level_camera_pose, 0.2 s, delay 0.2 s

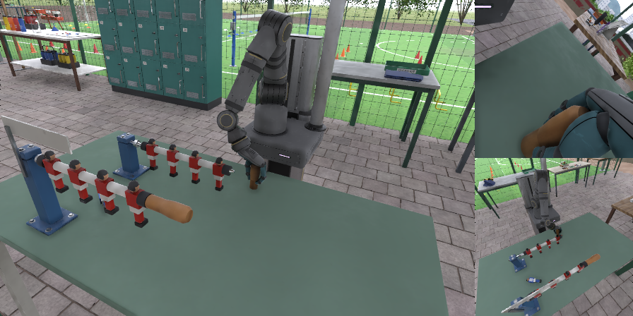R 76 523 803, -1 100 0, 85 1 -53, 21, tips 13 21 104, 18 55 105, 4 53 105. Base. Camera 560, 2 48 87, 100 -3 0
R519631451499600500585501447021t500500500i500500500m500500500 B500500500

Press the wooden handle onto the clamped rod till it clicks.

R517622444471595514581532451006t502517495i499488496m500494498
